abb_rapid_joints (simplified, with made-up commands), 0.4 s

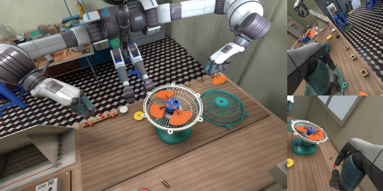R joints 147 68 -94 99 111 -58 -14, 776 -321 1060, 12 12 -98, 70 69 17, 4, tips 25 41 133, 27 76 135, 9 54 93. L joints 137 67 -95 99 127 -74 -62, 694 316 929, 1 -2 -100, -1 100 -2, 6, tips 24 -39 133, 26 -77 135, 8 -54 93. Torso joints 271. Base. Camera 1143 -180 1454, -67 14 -73, 35 93 -13
T_ROB_R: MoveAbsJ [146.8,67.9,-93.7,99.2,110.7,-57.6,-13.9], v10, fine, tool0;
T_ROB_R: g_MoveTo 3.8;
T_ROB_R: Set_thumb [24.5,40.8,133.1];
T_ROB_R: Set_index [26.6,75.8,135.1];
T_ROB_R: Set_middle [8.6,54.1,92.9];
T_ROB_L: MoveAbsJ [137.1,66.9,-95.0,98.6,127.4,-73.6,-61.7], v10, fine, tool0;
T_ROB_L: g_MoveTo 5.5;
T_ROB_L: Set_thumb [24.1,-39.4,133.4];
T_ROB_L: Set_index [26.5,-76.9,135.4];
T_ROB_L: Set_middle [8.1,-53.9,92.7];
Set_torso [270.7];
Set_base [0.0,0.0,0.0];

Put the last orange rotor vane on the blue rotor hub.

T_ROB_R: MoveAbsJ [146.7,67.9,-93.8,99.2,110.6,-57.5,-13.9], v10, fine, tool0;
T_ROB_R: g_MoveTo 3.9;
T_ROB_R: Set_thumb [24.5,40.5,133.0];
T_ROB_R: Set_index [26.6,75.7,135.1];
T_ROB_R: Set_middle [8.6,54.1,93.2];
T_ROB_L: MoveAbsJ [134.3,75.5,-95.7,101.2,126.3,-75.4,-67.9], v300, fine, tool0;
T_ROB_L: g_MoveTo 5.6;
T_ROB_L: Set_thumb [24.2,-39.4,133.3];
T_ROB_L: Set_index [26.3,-76.1,135.4];
T_ROB_L: Set_middle [8.0,-53.9,92.8];
Set_torso [272.0];
Set_base [0.0,0.1,0.0];
